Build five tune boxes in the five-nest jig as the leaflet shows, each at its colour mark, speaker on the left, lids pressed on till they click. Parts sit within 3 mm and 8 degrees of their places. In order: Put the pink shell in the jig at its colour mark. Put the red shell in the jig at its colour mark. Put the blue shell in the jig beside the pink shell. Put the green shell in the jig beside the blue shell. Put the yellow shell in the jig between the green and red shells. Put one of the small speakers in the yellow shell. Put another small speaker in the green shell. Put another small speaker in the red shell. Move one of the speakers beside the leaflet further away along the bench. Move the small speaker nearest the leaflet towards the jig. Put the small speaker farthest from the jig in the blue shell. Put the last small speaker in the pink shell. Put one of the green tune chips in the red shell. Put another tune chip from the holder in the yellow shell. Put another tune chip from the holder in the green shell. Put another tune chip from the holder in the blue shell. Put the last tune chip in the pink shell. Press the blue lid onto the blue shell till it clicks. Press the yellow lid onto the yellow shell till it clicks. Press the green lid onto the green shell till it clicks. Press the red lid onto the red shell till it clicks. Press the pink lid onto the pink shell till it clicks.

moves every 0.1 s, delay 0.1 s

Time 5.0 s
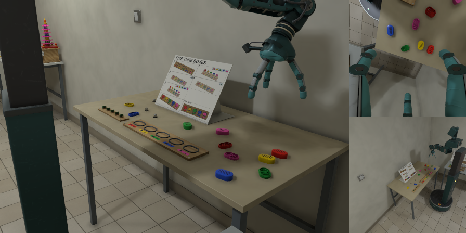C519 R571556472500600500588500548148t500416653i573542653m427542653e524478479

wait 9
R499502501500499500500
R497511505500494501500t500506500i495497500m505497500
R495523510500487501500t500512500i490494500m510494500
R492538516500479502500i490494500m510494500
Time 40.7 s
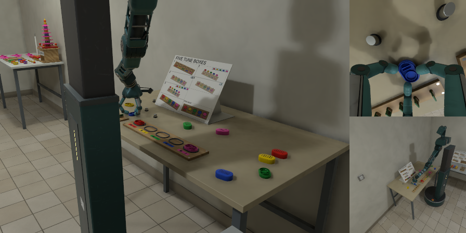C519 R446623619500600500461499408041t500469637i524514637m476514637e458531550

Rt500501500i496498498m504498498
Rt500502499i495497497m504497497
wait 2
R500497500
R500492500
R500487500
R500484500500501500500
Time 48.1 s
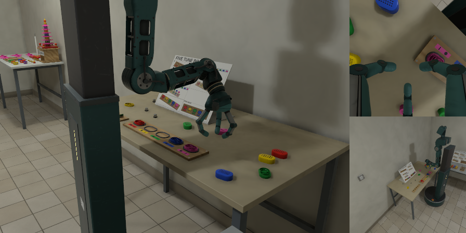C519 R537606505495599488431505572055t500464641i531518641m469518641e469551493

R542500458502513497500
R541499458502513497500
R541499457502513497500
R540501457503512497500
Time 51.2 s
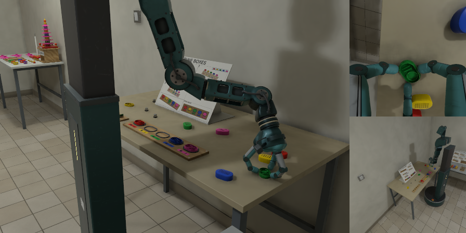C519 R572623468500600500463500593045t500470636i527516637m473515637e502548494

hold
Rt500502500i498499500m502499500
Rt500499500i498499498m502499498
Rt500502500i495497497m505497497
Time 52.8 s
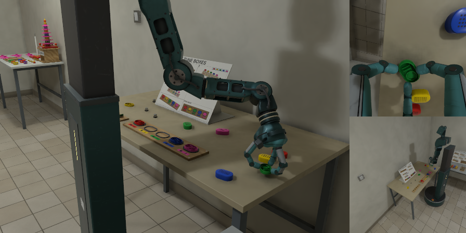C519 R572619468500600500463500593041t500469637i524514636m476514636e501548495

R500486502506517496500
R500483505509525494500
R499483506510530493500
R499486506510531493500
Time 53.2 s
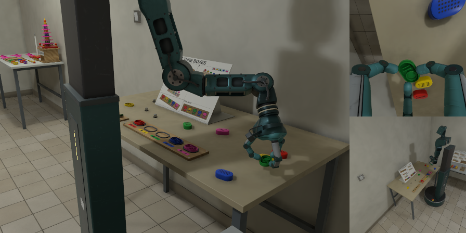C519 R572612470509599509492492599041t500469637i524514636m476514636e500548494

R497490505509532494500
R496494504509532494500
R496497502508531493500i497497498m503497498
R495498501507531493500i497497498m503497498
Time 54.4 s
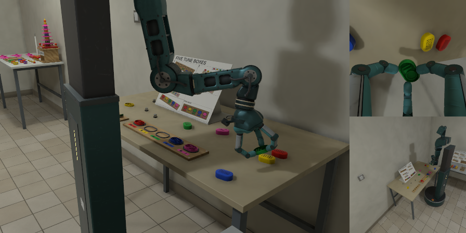C519 R568605472549587495586453519041t500470636i525514637m476514636e491550495

R497495499507532494500i496496498m502497498
R496494499507533495500i496496498m502497498
R496494499507533495500i496496498m502497498
R497493499507533495500i496496498m502497499
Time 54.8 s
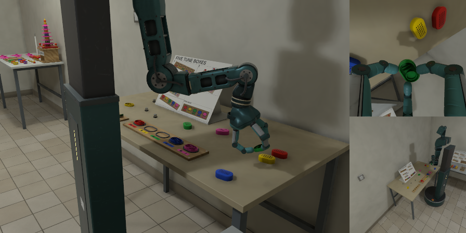C519 R566602471550584479580446473041t500470636i525514637m476514636e488551495

R497494499507531495500i496496498m502497499
R497494499506529496500i496496498m502497499
R497495499505523497500i496496498m502497499
R499496499504516497500i496496498m502497499
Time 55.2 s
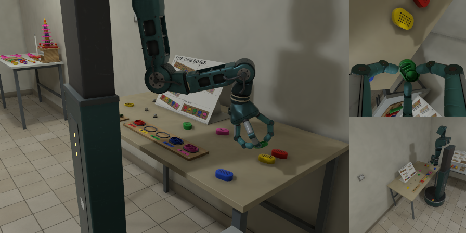C519 R565600471543584466556446437041t500470636i525514637m476514637e487551496

R499498499502510498500i496496498m502497499
Ri496496498m502497499
Ri496496498m502497499
R500500500500500500500i496496498m502497499
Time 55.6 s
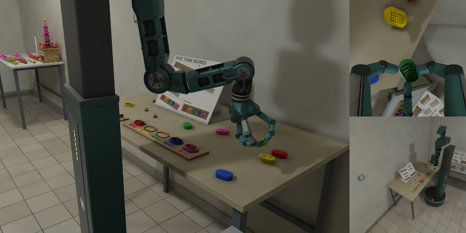C519 R564599470540584463546446429041t500470636i525514637m476514637e486551496

Ri496496497m502497498
Ri496496497m502497498
R500497500i496496497m502497498
R500491500i496496498m502497499e500491500
R500482500i496495498m502497499e500482500
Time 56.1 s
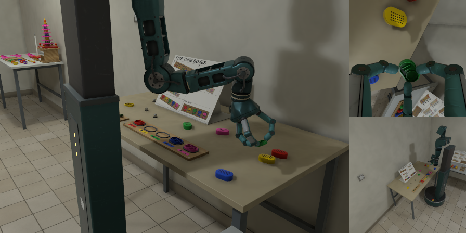C519 R564598470540584463546447429041t500470636i525514637m476514636e486551496

R500476500i496495498m502497499e501477500
R500475500i496495498m502498499e501478500
R500477500i496495497m502498499e501479500
R500482500i496495497m502498499e500479500
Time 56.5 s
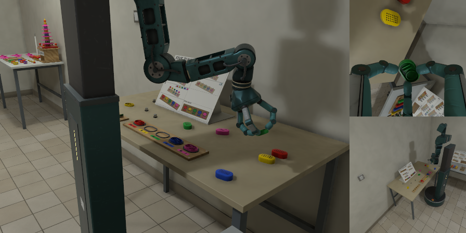C519 R564588470540584463546446429041t500470636i525514637m476514637e486543496

R500490500t500501500i497497498m500498500e499484500
Ri497497498m500498500
Ri497497498m501498500
Ri498497498m501498499
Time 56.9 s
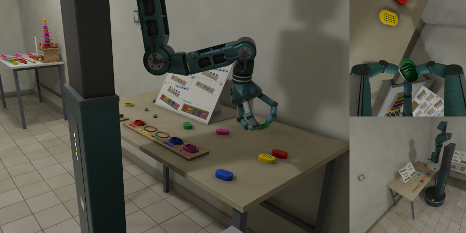C519 R564585470540584463546446429041t500469637i524514637m476514637e486536496

Ri498497498m501498499
Ri498497498m501498499
Ri498497499m501498499 B500500497
Rt500502499i498497499m501498499 B500500491
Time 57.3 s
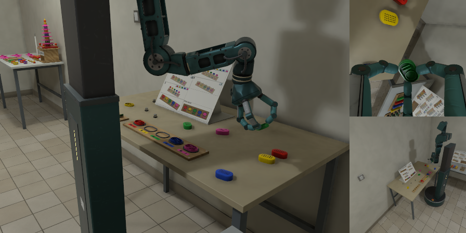C519 R564585470540584463546446429041t500469637i524514637m476514637e486537496

Ri497496498m502497498 B500500481
Rt500503498i497496498m502497498 B499500472
Ri497496498m502497498 B499500463
Ri497496498m502497498 B499500456
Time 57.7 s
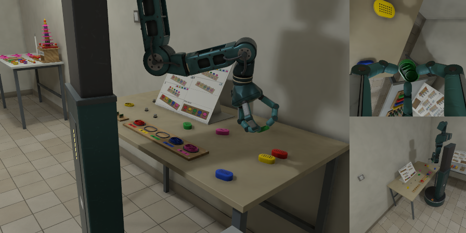C519 R563585464538584460541446426041t500469637i524514637m476514637e486537495

Ri497496498m502497499 B499500448
R500500499i497496498m502497499 B498500441
Ri497496498m502497499 B498500435
Ri497496498m502497499 B498500431
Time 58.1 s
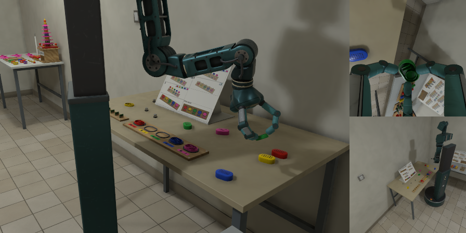C519 R557585447531584455529446421041t500469637i524514637m476514637e486537490

Ri497496498m502497499 B498500426
Ri497496498m502497499 B498500422
Ri497496498m502497499 B498500419
Ri497496498m502497499 B498500416
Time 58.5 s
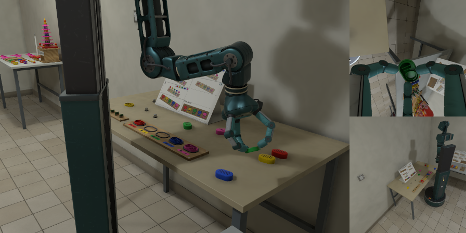C519 R544585426520584449511446416041t500469637i524514637m476514637e485537484

R499499500500501500500i497496498m502497499 B498500416
Ri497496498m501497499 B498500416
R500500500i497496498m501497498 B497500418
Ri497496498m501497498 B497500419
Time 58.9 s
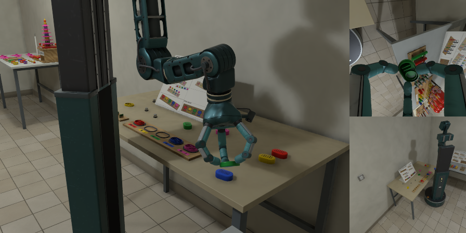C519 R525585407507584446489447416041t500469637i524514637m476514637e483537478

Ri497496498m501497498 B498500421
Ri497496498m501497499 B498500426
Ri497496498m501497499 B498500432
Ri497496498m501497499 B498500437
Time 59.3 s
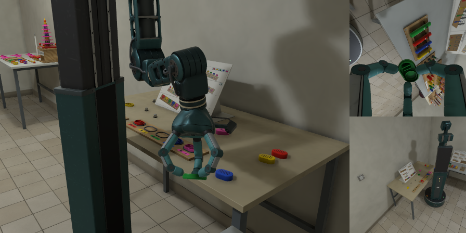C519 R504585394494584446470447421041t500469637i524514637m476514636e479537472

Ri497496498m501497499 B499500443
Ri497496498m501497499 B499500450
Ri497496498m501497499 B499500458
R501500501i497496498m501497499 B499500466
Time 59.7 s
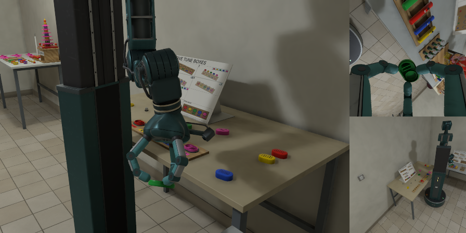C519 R488585388485584447458447427041t500469636i524514637m476514636e475537469

Ri497496498m501497499 B499500475
R501500500500499500500i497496498m501497499 B499500484
R501500500i497496498m501497499 B500500493
Ri497496498m501497499 B498500500
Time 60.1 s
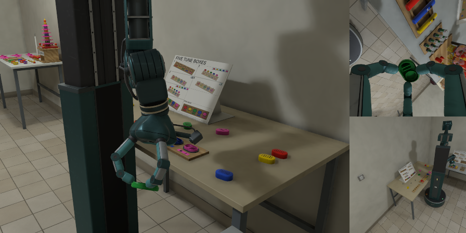C519 R481585386482584448454447429041t500469636i524514637m476514636e473537468

Ri497496498m501497499 B492500504
Ri497496498m501497499 B484500508
Ri497496498m501497499 B477500511
Ri497496498m501497500 B470500514
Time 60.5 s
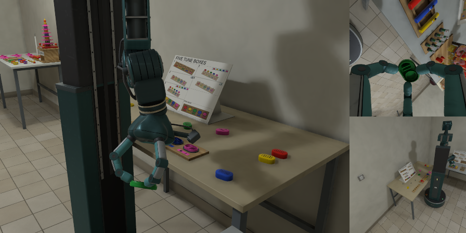C519 R480585389483584448455447428041t500469636i524514637m476514636e471537470

Ri497496498m501497500 B463499516
Ri497496498m501497499 B457499519
Ri497496498m501497499 B451499521
Ri497496498m501497499 B446499523
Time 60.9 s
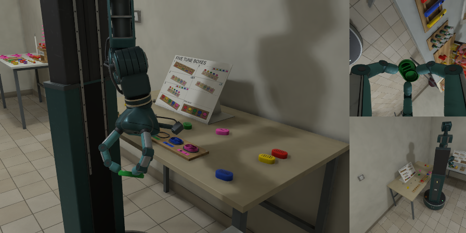C519 R471585400486584447459447426041t500469636i524514637m476514637e459537480

R499499501i497496498m501497499 B442499526
Ri497496498m501497499 B437498528
Ri497496498m501497499 B434498531
Ri497496498m501497499 B431498531
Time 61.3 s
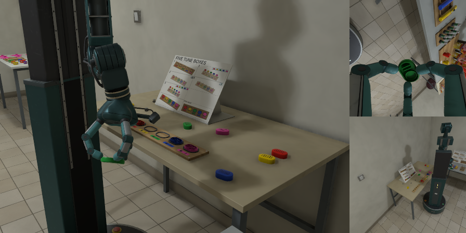C519 R457585417490584446465447423041t500469636i524514637m476514637e440537494

Ri497496498m501497499 B429498531
Ri497496498m501497499 B426498532
Ri497496498m501497499 B427498533
Ri497496498m501497499 B427498533
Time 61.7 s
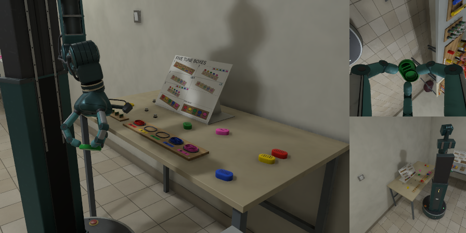C519 R439585435495584446472447420041t500469636i524514637m476514637e415537510

Ri497496498m501497499 B427498533
Ri497496498m501497499 B428498532
Ri497496498m501497499 B431498532
Ri497496498m501497499 B434498530
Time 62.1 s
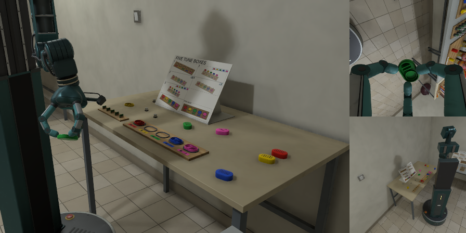C519 R419584451501584445480446418041t500469636i524514637m476514637e387537524

Ri497496498m501497499 B437498528
Ri497496498m501497499 B442498526
Ri497496498m501497499 B446498524
Ri497496498m501497499 B451499521
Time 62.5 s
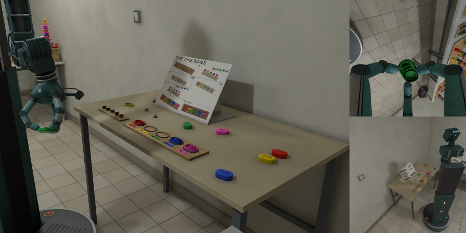C519 R401584464506584446487447417041t500469636i524514637m476514637e362537534

Ri497496498m501497499 B457499517
Ri497496498m501497499 B464499516
Ri497496498m501497499 B470499513
Ri497496498m501497499 B477499509
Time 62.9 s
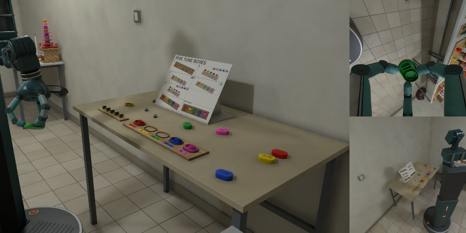C519 R388584471509584446492447416041t500469636i524514637m476514637e345537539

Ri497496498m501497499 B484499506
Ri497496498m501497499 B491499504
Ri497496498m501497499 B499500504
Ri497496498m501497499 B507500510
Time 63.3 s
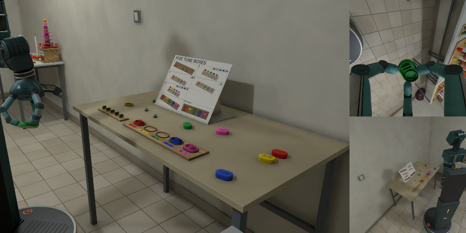C519 R383584473509584446493447416041t500469636i524514637m476514637e337537541

Ri497496498m501497499 B517500522
Ri497496498m501497499 B526500535
Ri497496498m501497499 B535501547
Ri497496498m501497499 B543502557
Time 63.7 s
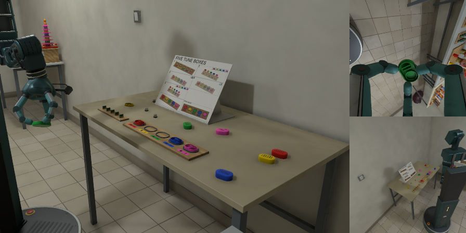C519 R396584476513584447498447415041t500469636i524514637m476514637e344537541

R503501501i497496498m501497499 B550503564
Ri497496498m501497499 B555504570
Ri497496498m501497499 B560504575
Ri497496498m501497499 B565505579
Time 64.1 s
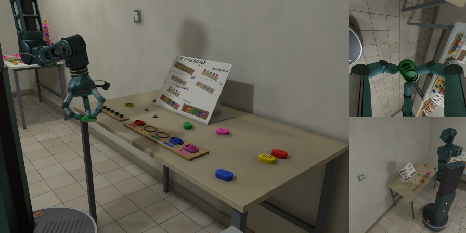C519 R431585492522584450514447417041t500469636i524514637m476514637e366537545

Ri497496498m501497499 B567505582
Ri497496498m501497499 B567506583
Ri497496498m501497499 B567506582
Ri497496498m501497499 B565506578
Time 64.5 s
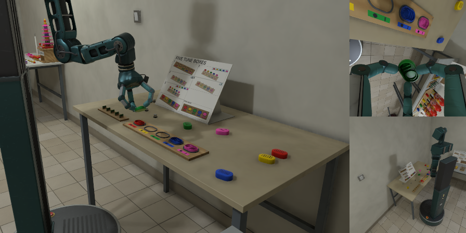C519 R470585520533584457534447422041t500469636i524514637m476514637e394537557

Ri497496498m501497498 B562505573
Ri497496498m501497498 B557504566
Ri497496498m501497499 B552504560
Ri497496498m501497499 B544503552
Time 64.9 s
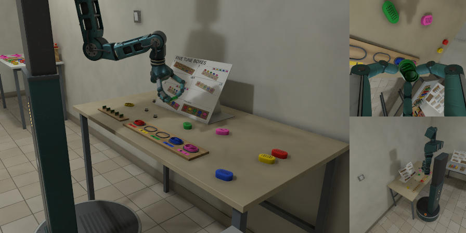C519 R499585554542584465550447431041t500469636i524514637m476514636e417537573

Ri497496498m501497499 B536503542
Ri497496498m501497499 B528502531
Ri497496498m501497499 B520502521
R498499498i497496498m501497499 B510501509
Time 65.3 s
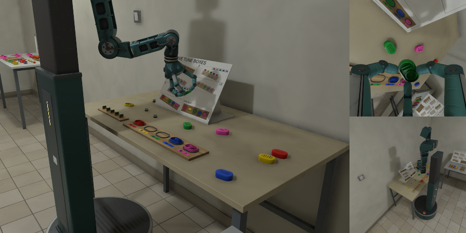C519 R512585576546584470558447438041t500469636i524514637m476514636e429537586

R498499497i497496498m501497499
Ri497496498m501497499
Ri497496498m501497499
Ri497496498m501497499
